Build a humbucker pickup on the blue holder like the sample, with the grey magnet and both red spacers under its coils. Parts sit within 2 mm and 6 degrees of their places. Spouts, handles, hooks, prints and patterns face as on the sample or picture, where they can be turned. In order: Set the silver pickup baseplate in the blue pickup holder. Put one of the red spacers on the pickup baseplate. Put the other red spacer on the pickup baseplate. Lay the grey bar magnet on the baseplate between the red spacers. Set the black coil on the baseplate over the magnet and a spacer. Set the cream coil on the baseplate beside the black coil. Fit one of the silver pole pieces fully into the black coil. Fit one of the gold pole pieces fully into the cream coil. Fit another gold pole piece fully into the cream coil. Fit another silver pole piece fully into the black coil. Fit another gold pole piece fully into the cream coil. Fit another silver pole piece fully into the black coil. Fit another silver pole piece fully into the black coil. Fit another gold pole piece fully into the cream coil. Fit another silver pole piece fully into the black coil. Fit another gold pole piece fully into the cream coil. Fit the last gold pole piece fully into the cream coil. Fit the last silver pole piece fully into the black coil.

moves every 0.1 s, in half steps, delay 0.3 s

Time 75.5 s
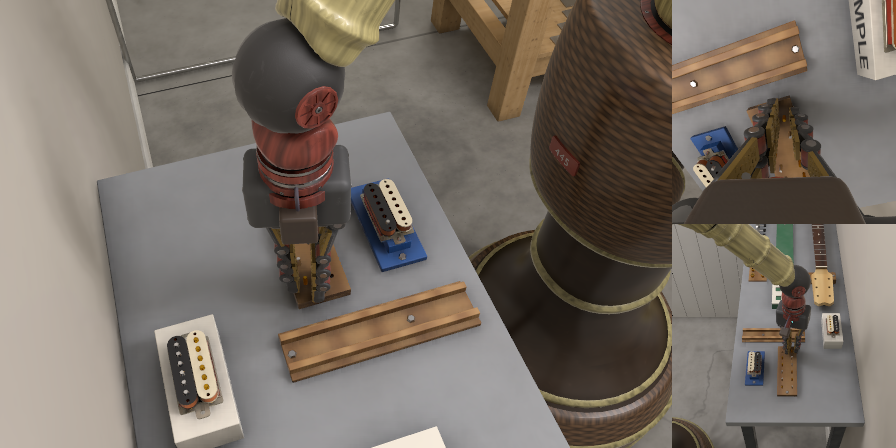C553 R492652347500600500400500495013e554508388

hold
hold
hold
hold
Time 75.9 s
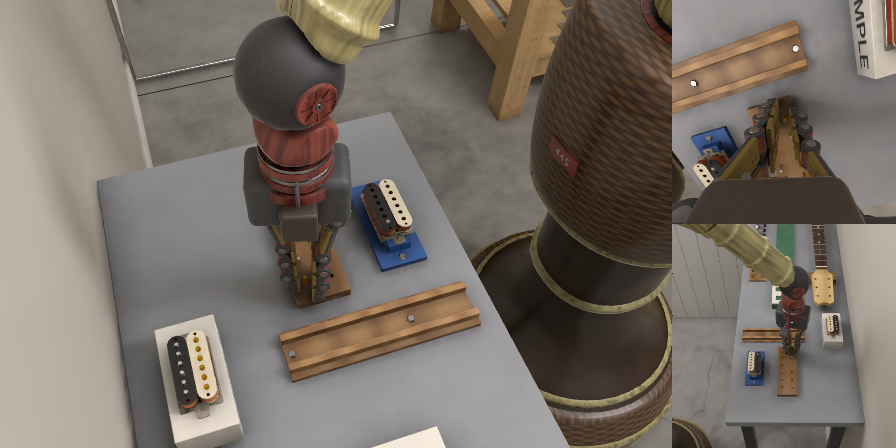C553 R492652347500600500400500495011e554508388

hold
hold
hold
hold
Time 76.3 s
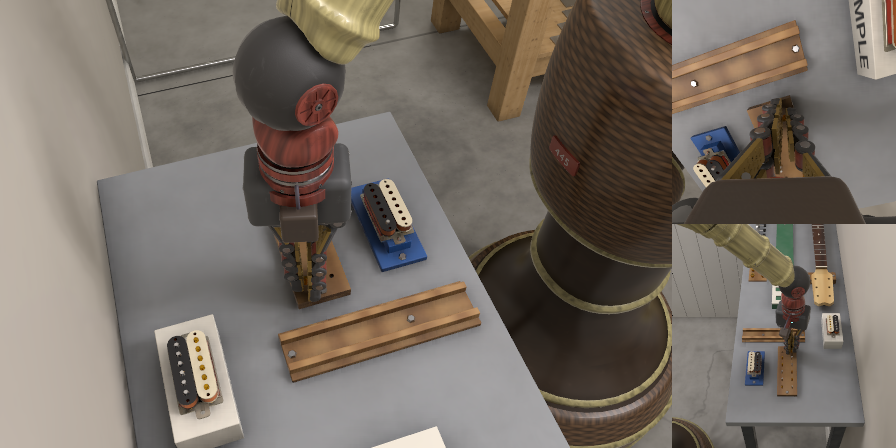C553 R492652347500600500400500495004e554508388

R502488502
R502478502
R502460504
R509448507
R529442520
R552446535
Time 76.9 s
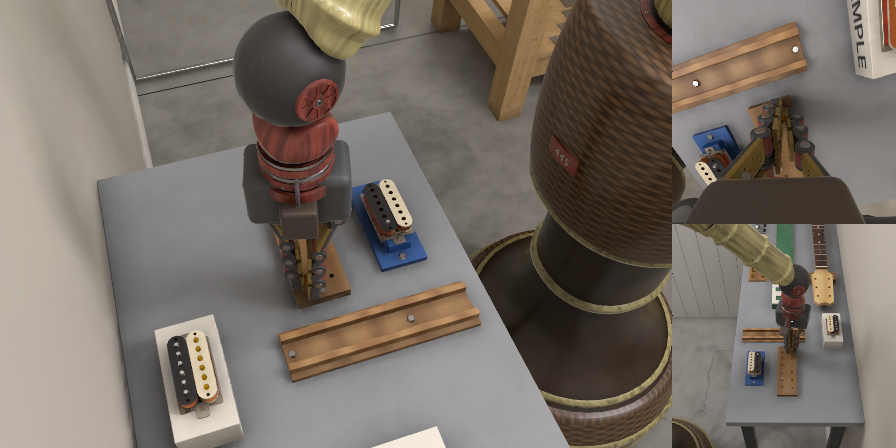C553 R492650347500600500400500495004e555507389

R571462545
R581482551
R577496547
R567502542
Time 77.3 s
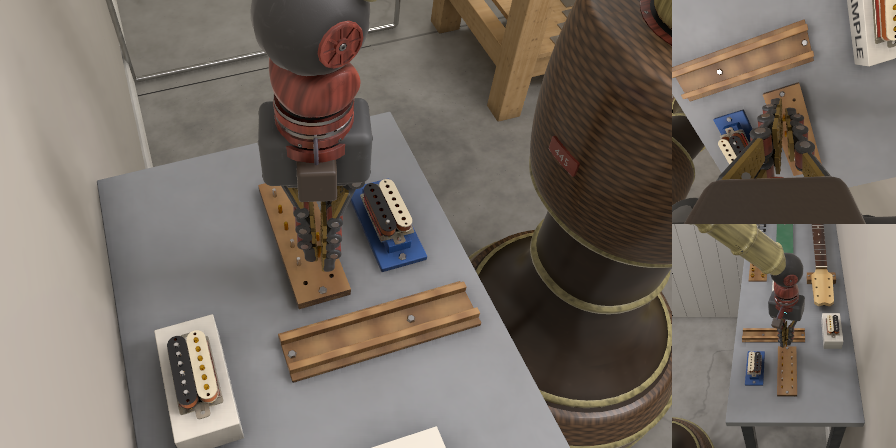C553 R497640351499600499400499495004e563499394

R552510535
R540514527
R525514518
R513510509
